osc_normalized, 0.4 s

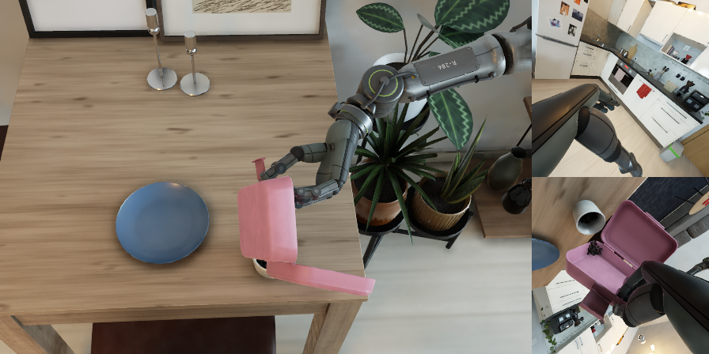R 472 -416 1025, 96 27 11, -17 82 -55, 0, tips 18 49 147, 25 63 148, 5 63 147, -15 62 145, -33 73 130. L 596 545 1119, 78 -42 -47, -46 -89 2, 114, tips 18 13 147, 25 -124 148, 5 -124 149, -15 -125 145, -33 -123 122. Camera 533 95 1837, -6 -54 -84, -100 5 3

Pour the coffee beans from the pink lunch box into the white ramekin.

[-0.033, 0.000, 0.006, 0.038, -0.091, 0.007, 1.00, 0.000, 0.000, 0.000, 0.000, 0.000, 0.000, 0.000, 0.000, 0.000, 0.000, 0.000, 0.000, 0.000, 0.000, 0.000, 0.000, 0.000, 0.000, 0.000, 0.000, 0.000, -1.00, 0.000, 0.000, 0.000, 0.000, 0.000, 0.000, 0.000, 0.000, 0.000, 0.000, 0.000, 0.000, 0.000, 0.000, 0.000]
